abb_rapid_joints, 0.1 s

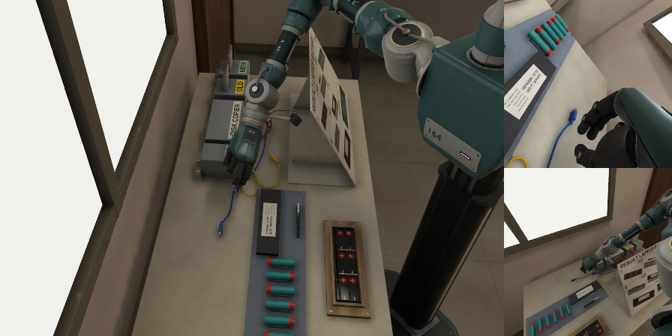R joints 65 101 -109 117 -14 8 57, 366 -355 94, 34 -5 -94, 63 75 19, 12, tips 16 34 123, 23 60 125, 6 61 124, -10 40 65, -21 39 59. Torso joints 742. Base. Camera 826 385 1012, -39 -58 -71, -83 55 1
MoveAbsJ [65.1,101.1,-109.3,117.1,-13.5,7.8,56.6], vmax, fine, tool0;
g_MoveTo 11.8;
Set_thumb [15.6,33.9,123.1];
Set_index [23.2,60.2,124.8];
Set_middle [6.3,61.2,124.4];
Set_ring [-9.8,40.2,65.1];
Set_little [-21.4,39.3,58.8];
Set_torso [741.7];
Set_base [0.0,0.0,0.0];

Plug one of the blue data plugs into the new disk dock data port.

MoveAbsJ [64.1,98.7,-107.8,120.0,-4.6,-5.8,61.9], vmax, fine, tool0;
g_MoveTo 16.0;
Set_thumb [15.0,31.5,124.1];
Set_index [23.7,62.8,125.5];
Set_middle [6.3,63.0,124.8];
Set_ring [-9.3,40.2,66.1];
Set_little [-21.1,38.6,60.1];
Set_base [0.2,-0.1,0.0];
